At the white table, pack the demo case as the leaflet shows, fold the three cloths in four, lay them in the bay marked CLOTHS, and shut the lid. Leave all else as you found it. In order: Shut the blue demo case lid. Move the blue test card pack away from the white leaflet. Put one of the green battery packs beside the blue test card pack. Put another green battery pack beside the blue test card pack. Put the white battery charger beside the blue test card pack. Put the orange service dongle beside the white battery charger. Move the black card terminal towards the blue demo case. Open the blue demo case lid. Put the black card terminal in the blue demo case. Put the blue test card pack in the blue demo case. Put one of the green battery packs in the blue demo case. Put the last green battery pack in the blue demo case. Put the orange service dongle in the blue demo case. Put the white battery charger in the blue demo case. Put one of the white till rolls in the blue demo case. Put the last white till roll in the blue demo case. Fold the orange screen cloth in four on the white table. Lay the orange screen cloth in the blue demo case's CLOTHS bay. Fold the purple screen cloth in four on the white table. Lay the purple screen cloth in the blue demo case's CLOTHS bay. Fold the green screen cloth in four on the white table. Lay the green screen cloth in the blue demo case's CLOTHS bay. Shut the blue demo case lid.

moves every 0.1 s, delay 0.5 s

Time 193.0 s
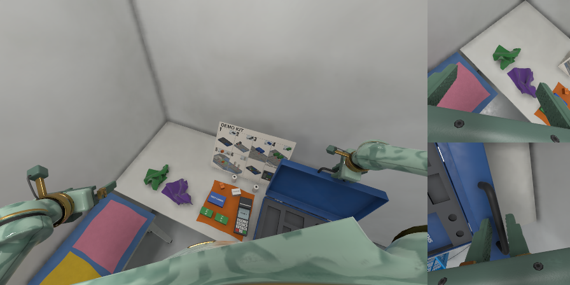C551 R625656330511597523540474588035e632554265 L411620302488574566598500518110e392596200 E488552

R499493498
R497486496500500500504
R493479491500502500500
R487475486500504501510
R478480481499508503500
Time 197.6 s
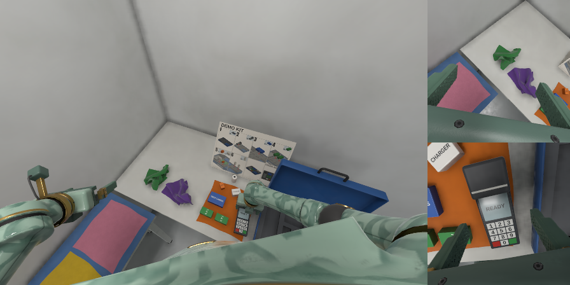C551 R540713311500600499596500472085e576608272 L411620302488574566598500518110e392596200 E488552

Re505502501 L500503500e502505500
Re508505501 L500505500e502509500
Re509507499 L500507500e502510500
Re509508498 L500508500e502511500
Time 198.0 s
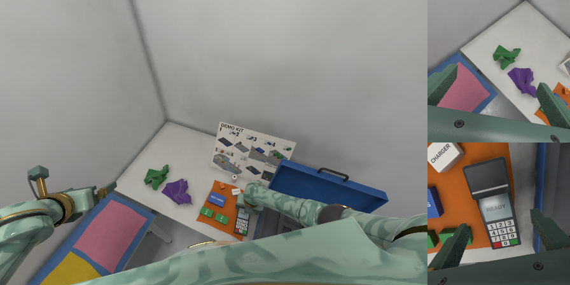C551 R540713311500600500596500471085e576609272 L411620302488574566598500518110e392596200 E488552

R500499500e510509499 L500511500e502512500
Re511510499 L500513500e501514500
Re512512498 L500515499e502516499
Re512514498 L500516499e502518499
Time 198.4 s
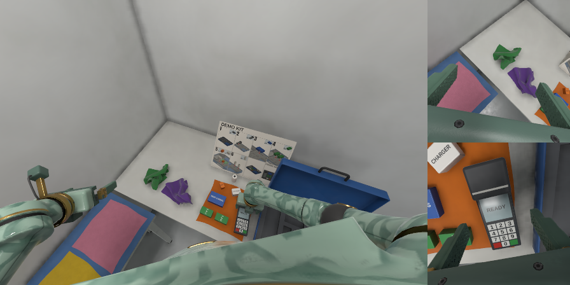C551 R540711311500600500596500471085e577608272 L411620302488574566598500518110e393596200 E488552

Re512514499 L500517500e501520500
R500499500e512515499 L500518500e501521501
Re512516499 L500520500e501522500
Re511516500 L500520500e502521500
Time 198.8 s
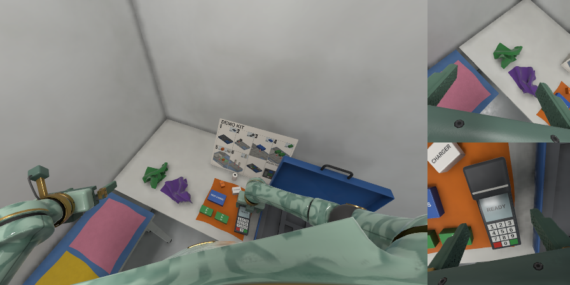C551 R540705311500600500596500471085e582606271 L411620302488574566598500518110e393596200 E488552

Re510515501 L500521500e502521499
Re510515501 L500521500e502521499
Re509515501 L500521499e502521499
Re509515501 L500521499e502521499
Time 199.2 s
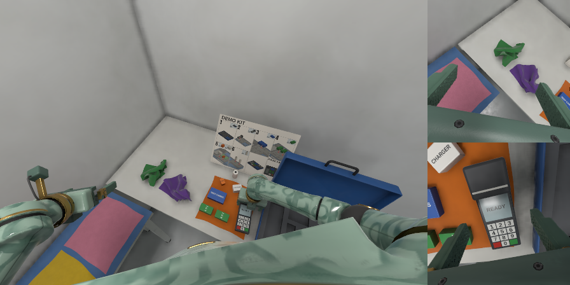C551 R540697311500600500596500471085e587604270 L411620302488574566598500518110e394596200 E488552

Re508515502 L501521500e501521500
Re508515502 L501520500e501521500
Re508515502 L500519500e501521500
Re507515503 L500519500e501521500
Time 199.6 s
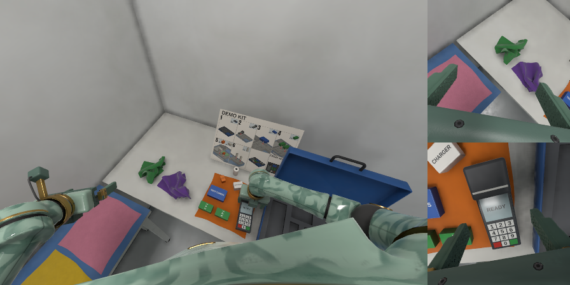C551 R540688310500600500596500471085e592602270 L411621302488574566598500518110e395597199 E488552

Re507515503 L500517500e501520501
Re506514503 L500515499e500519501
R500501500e505512503 L500514499e501517500
Re504510503 L500512500e501514500
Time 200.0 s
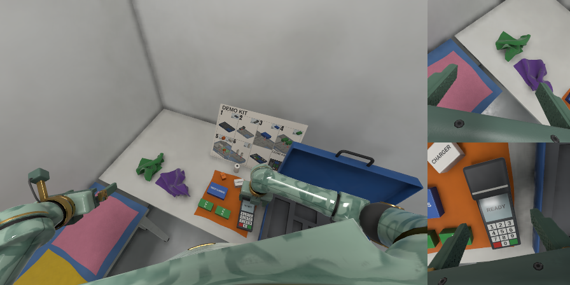C551 R540679310500600500596500471085e596600270 L411621301488574566598500518110e396597198 E488552

Re503508502 L500511500e501511500
Re502506502 L500508500e501509500
L500506500e502507500
L500504500e502505500
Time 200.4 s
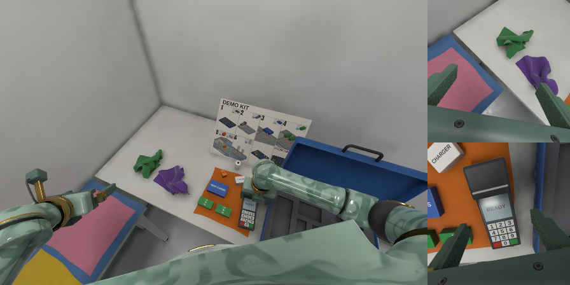C551 R541670309500600500596500471085e599598270 L411620300488574566598500518110e396597198 E488552

Le501503500
hold
hold
R499505500
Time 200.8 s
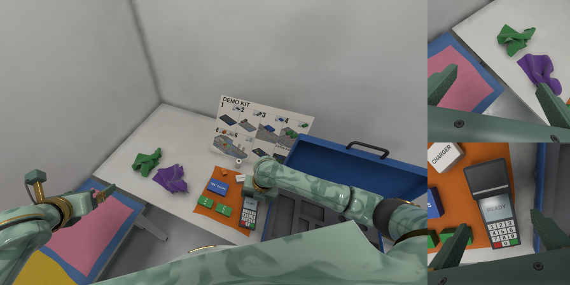C551 R541666308500600499596500471085e601597271 L411620300488574566598500518110e397598197 E488552

R499510499
R499517499
R499523499
R498526498501499500500
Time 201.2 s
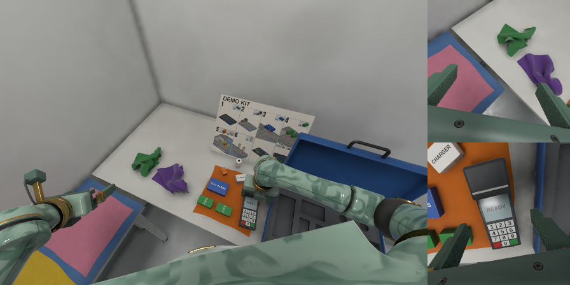C551 R541665308500600499596500471085e601597271 L411620300488574566598500518110e397599197 E488552

R498526498
R498522499
R499517499
R500511500
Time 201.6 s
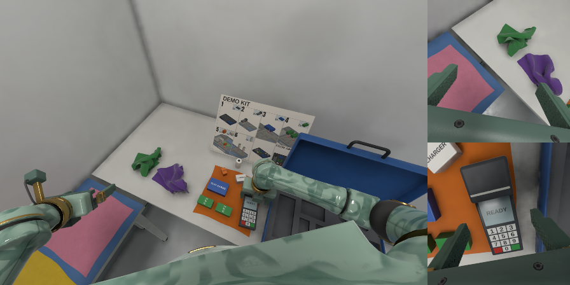C551 R540671308500600499596499471085e600598270 L411620300488574566598500518110e397599197 E488552

R500506500
hold
hold
R500500500
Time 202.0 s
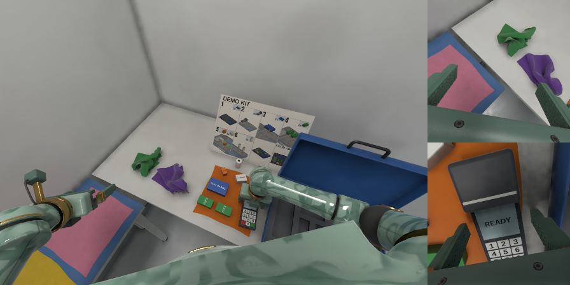C551 R539681308500600500596500472085e596602269 L411620300488574566598500518110e397599197 E488552

hold
R500500500500500500493
hold
R500500500500500500493
hold
R500500500500500500493
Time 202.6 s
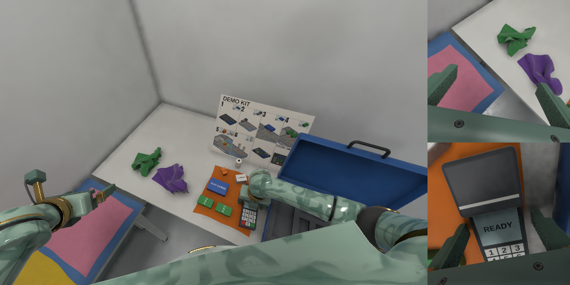C551 R539684308500600500596500472085e594603268 L411620300488574566598500518110e397599197 E488552

hold
R500499499500500500493
hold
R500500500
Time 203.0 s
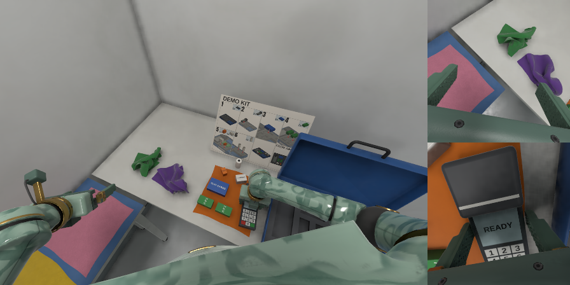C551 R539684308500600500596500472071e594603268 L411620300488574566598500518110e397599197 E488552

R500500500500500500504
hold
hold
hold
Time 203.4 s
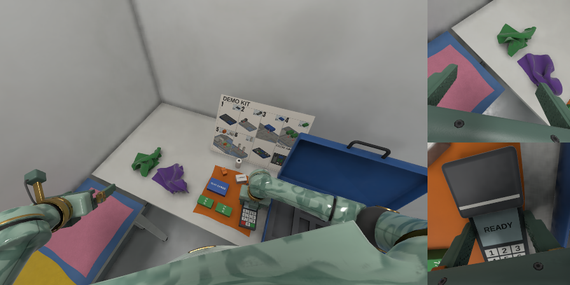C551 R539684308500600500596500472066e594603268 L411620300488574566598500518110e397599197 E488552

hold
R500495500
R500489500
R500481500
R502473500
R506473498
R511477496500501500500
R518483493500502500500
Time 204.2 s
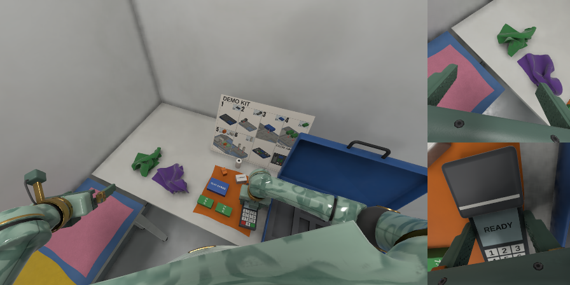C551 R539683307500600500596500472066e595603268 L411620300488574566598500518110e397599197 E488552

R525489491500503500500
R529493490500504500500
R530495489500504500500
R530497489500503500500
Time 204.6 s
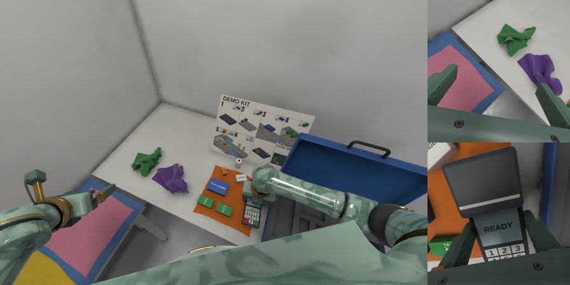C551 R541672307500600500596500472066e599600268 L411620300488574566598500518110e397599197 E488552

R530500489500503500500
R531502489499504500500
R529504490500504500500
R524507492
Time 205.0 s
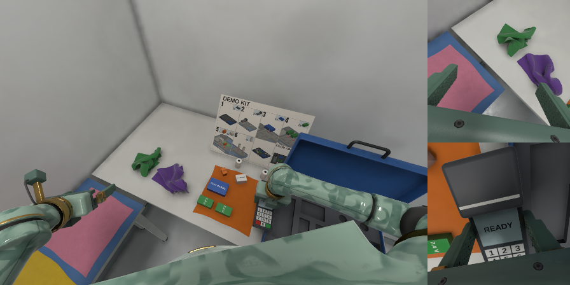C551 R553668303500600500594500467066e609593265 L411620300488574566598500518110e397599197 E488552

R517508494500501499500
R509509497
R503510499500501500500
R500508499
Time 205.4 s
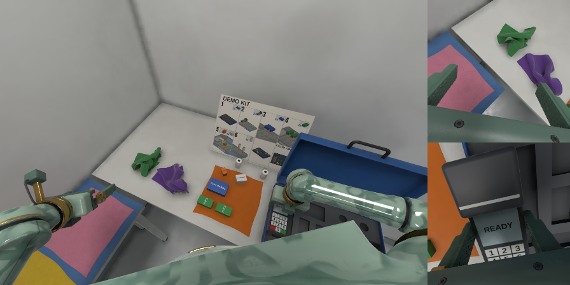C551 R564668298500600500593500462066e619584260 L411620300488574566598500518110e397599197 E488552

R500505499
hold
hold
hold
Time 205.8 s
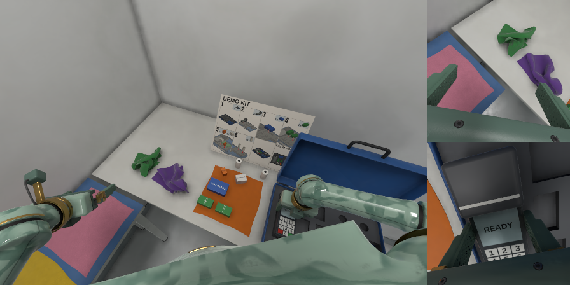C551 R572672296500600500592500460066e622581258 L411620300488574566598500518110e397599197 E488552

R500500501
hold
R500501500
R500503500
R500504500
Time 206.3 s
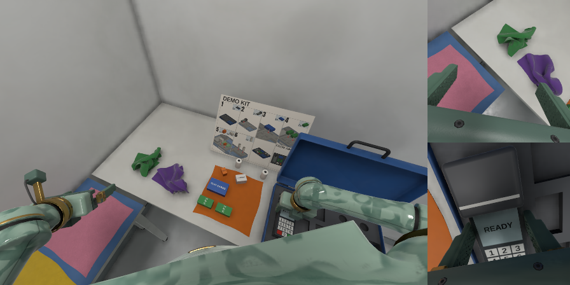C551 R572675295500600500591500459066e621583257 L411620300488574566598500518110e397599197 E488552

R500503500
R499503499
R499504499
R500504500
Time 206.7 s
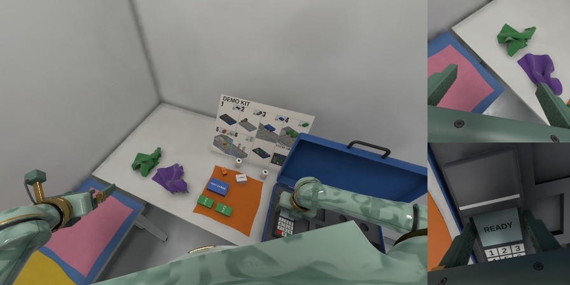C551 R572676296500600500591500459066e621583257 L411620300488574566598500518110e397599197 E488552

R500503500
R500502500
hold
hold
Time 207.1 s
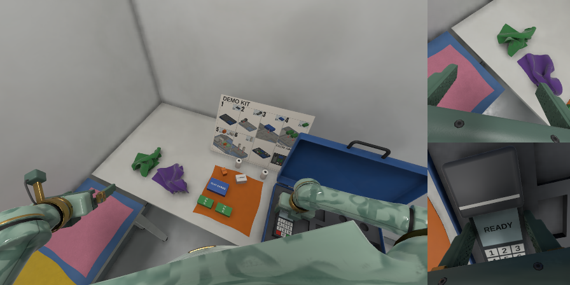C551 R572678296500600500591500459066e620584257 L411620300488574566598500518110e397599197 E488552

hold
R500500500
hold
R500500500
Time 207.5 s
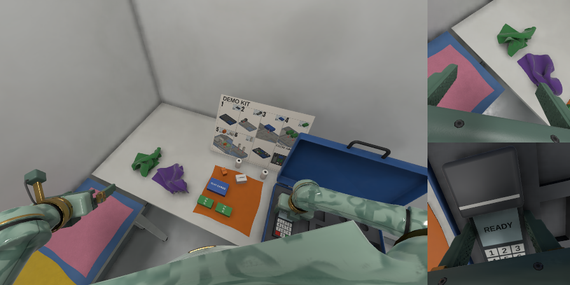C551 R572680296500600500591500459066e619585257 L411620300488574566598500518110e397599197 E488552

hold
hold
R500501500499500500513
L500500500
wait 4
R500494500
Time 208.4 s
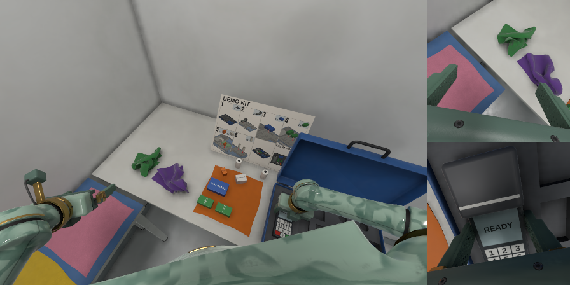C551 R572680296500600500591500459067e619585257 L411620300488574566598500518110e397599197 E488552

R500486500
R498477501
R493471502500500500506
R485474507
R475481512500500500507
R466488516
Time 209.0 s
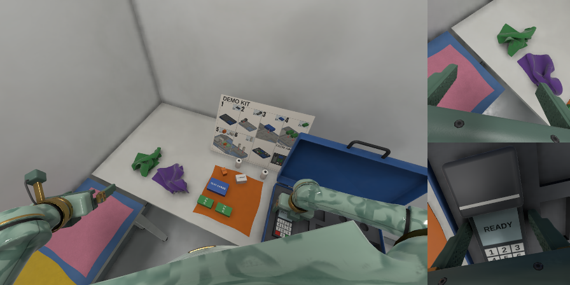C551 R572679296499600500591500459079e620585257 L411620300488574566598500518110e397599197 E488552

R461493518500500500507 L500500500
R460495518
R460496519500500500506
R459496519
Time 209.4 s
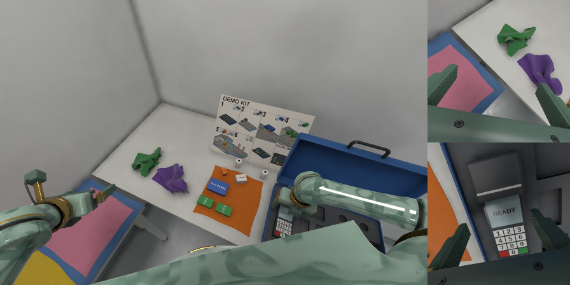C551 R570669297500600500591500459085e622581259 L411620300488574566598500518110e397599197 E488552

R459497518
R460500518
R460503518501501500500
R459505518
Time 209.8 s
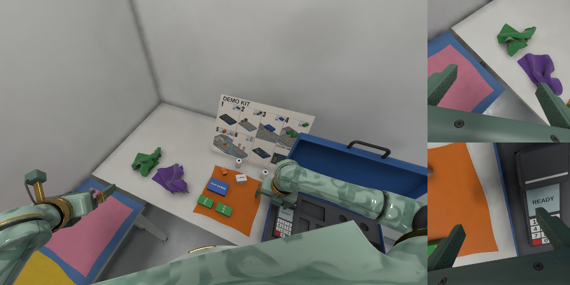C551 R553664305500600500591500459099e611591266 L411620300488574566598500518110e397599197 E488552

R460506518
R459506518
R461507517
R468511514
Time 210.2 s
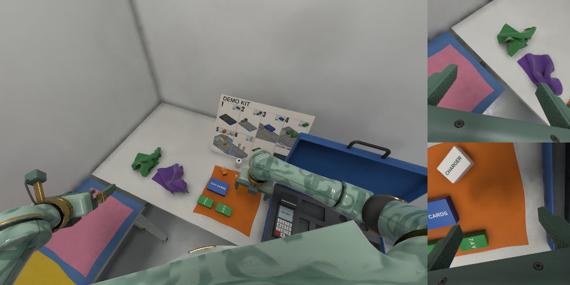C551 R535663314500600499591500460105e595599275 L411620300488574566598500518110e397599197 E488552

R477516510
R487516505
R495513502
R500507501
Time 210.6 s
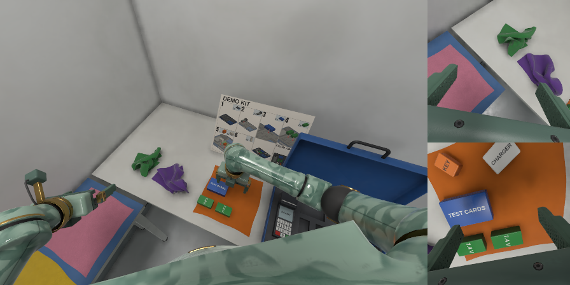C551 R516666322500600500591500459105e576603282 L411620300488574566598500518110e397599197 E488552

hold
hold
hold
R500503500
